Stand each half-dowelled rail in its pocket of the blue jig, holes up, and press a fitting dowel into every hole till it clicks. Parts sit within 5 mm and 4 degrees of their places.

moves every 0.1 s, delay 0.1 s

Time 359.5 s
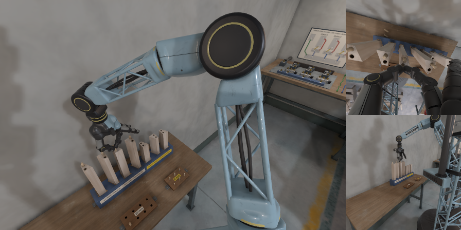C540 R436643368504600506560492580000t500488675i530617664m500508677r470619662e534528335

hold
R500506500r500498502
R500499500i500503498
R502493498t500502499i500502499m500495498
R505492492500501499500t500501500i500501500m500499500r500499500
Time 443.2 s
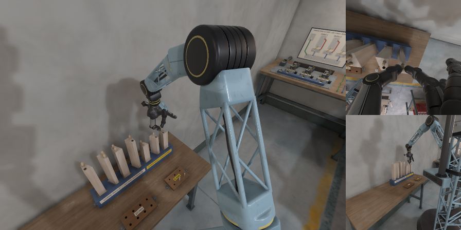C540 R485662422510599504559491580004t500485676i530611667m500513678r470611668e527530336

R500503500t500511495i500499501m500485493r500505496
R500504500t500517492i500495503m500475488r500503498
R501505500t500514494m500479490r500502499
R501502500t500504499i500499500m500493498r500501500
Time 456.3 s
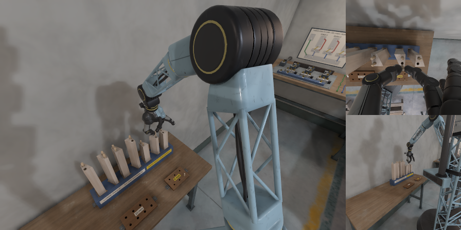C540 R479658408500599512573492567004t500484676i530614666m500512678r470610667e529521322

hold
hold
hold
hold
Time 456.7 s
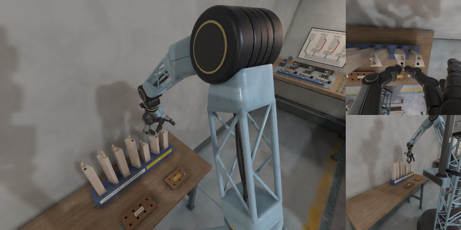C540 R479658408500599512573492567004t500484676i530614666m500512678r470610667e529521322

R500503500501500502500
R500505500501500504500
R500505500501500504500
R500505500
R500506499
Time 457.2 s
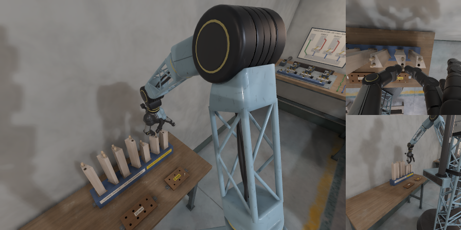C540 R479660408496599513574494567004t500484676i530614666m500512678r470610667e530521322

R501506499
hold
R501502500
hold
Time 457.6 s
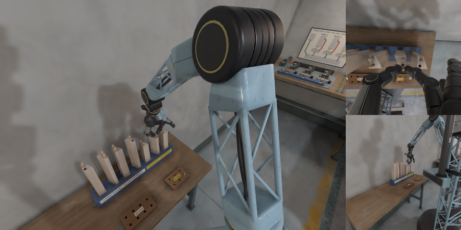C540 R479662408496599513574494567004t500484676i530614666m500512678r470610667e530522323

hold
R500500500
hold
Rt500505498m500493497r500501500
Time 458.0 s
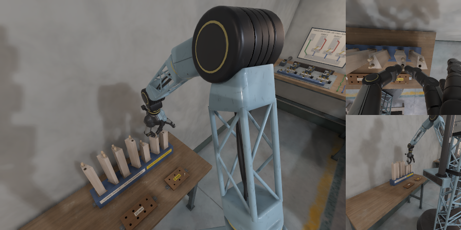C540 R479662408496599513574494567004t500484676i530614666m500512678r470610667e530522323

R500502500t500511496i500499500m500484493r500500501
R500503499t500517493i500497502m500475488r500496503
R501504499t500519492i500494504m500472486r500492505
R501505500t500513494i500494504m500478490r500495503
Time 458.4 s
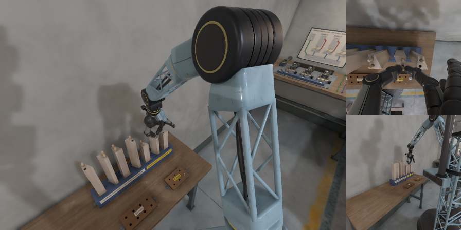C540 R479663408496599513574494567002t500486675i530612667m500511678r470610668e530522323

R501504500t500504498i500499500m500492497r500502499
R500502500t500498500i500504497m500501500r500506497
Rr500505497
Rt500498500
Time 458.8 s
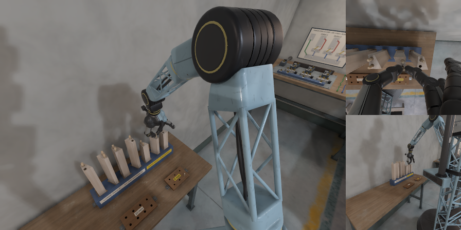C540 R479663408496599513574494567004t500486675i530611668m500513678r470610668e530522324

Rt500498500m500500499
Rt500496500m500502499
Rt500496500m500503499
R500498500m500503500
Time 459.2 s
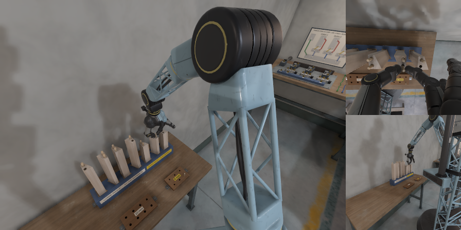C540 R479663408496599513574494567008t500483675i530613666m500514677r470611668e530522324

R499494501498500497500i500506496r500507495
R499490502495500494500t500501501i500512490m500499501r500514489
R498488502494500493500t500504501i500511491m500497501
R499489502495500494500
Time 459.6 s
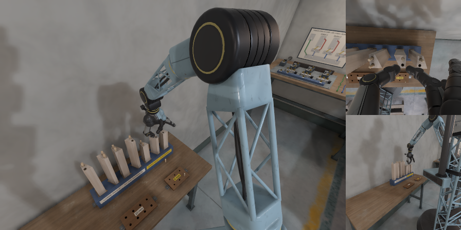C540 R479661408501600509574493567012t500481676i530620661m500516678r470620661e528523325

R499493501497500496500t500505500m500495500
R500498500t500506500m500495500
Rt500506500m500495500
R500501499t500505500m500495500
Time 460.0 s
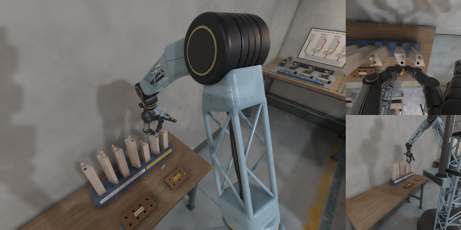C540 R479658408505600505573492568001t500486676i530625657m500511678r470625657e527524325

R500504500t500505498i500499501m500493497r500499501
R500508500t500515493i500494505m500478489r500495504
R501510499t500516493i500493506m500476488r500493506
R501511499t500509496i500493506m500486494r500493506
